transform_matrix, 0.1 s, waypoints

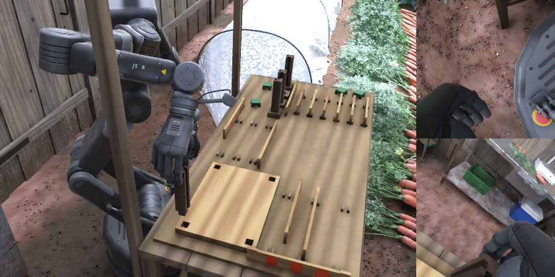R 76 -680 1062, -1 0 -100, -49 -87 0, 21, tips 15 29 124, 20 65 125, 4 65 125, -12 59 122, -28 62 109. L 169 250 411, -65 5 -76, -76 8 65, 42, tips 15 -18 125, 21 -75 125, 4 -75 125, -12 -76 122, -27 -78 109. Base. Camera 22 -1408 1672, 13 81 -57, 99 -17 -1
right matrix: 0.874 -0.486 -0.008 0.076 -0.486 -0.874 -0.001 -0.680 -0.006 0.005 -1.000 1.062; gripper: 0.021; thumb: 0.015 0.029 0.124; index: 0.020 0.065 0.125; middle: 0.004 0.065 0.125; ring: -0.012 0.059 0.122; little: -0.028 0.062 0.109
left matrix: -0.093 -0.758 -0.646 0.169 -0.996 0.076 0.054 0.250 0.009 0.648 -0.761 0.411; gripper: 0.042; thumb: 0.015 -0.018 0.125; index: 0.021 -0.075 0.125; middle: 0.004 -0.075 0.125; ring: -0.012 -0.076 0.122; little: -0.027 -0.078 0.109
base: 0.000 0.000 0.000

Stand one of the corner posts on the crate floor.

right matrix: 0.874 -0.485 -0.007 0.077 -0.486 -0.874 -0.005 -0.680 -0.003 0.007 -1.000 1.032; gripper: 0.006; thumb: 0.016 0.040 0.121; index: 0.021 0.057 0.124; middle: 0.004 0.061 0.124
left matrix: -0.104 -0.754 -0.649 0.170 -0.995 0.087 0.058 0.250 0.013 0.652 -0.758 0.410; thumb: 0.015 -0.018 0.124; little: -0.027 -0.077 0.109
base: -0.001 0.000 0.000
